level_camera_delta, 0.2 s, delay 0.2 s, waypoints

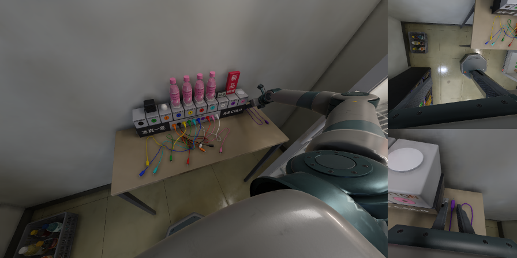R 410 649 768, -18 81 56, 95 0 31, 27. L -583 179 24, 8 99 -9, 88 -3 47, 128. Base. Head -27 50. Camera 684, 0 76 65, 100 0 0

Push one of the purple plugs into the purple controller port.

R498516506498500499500 L500500501 B500500500 E502500
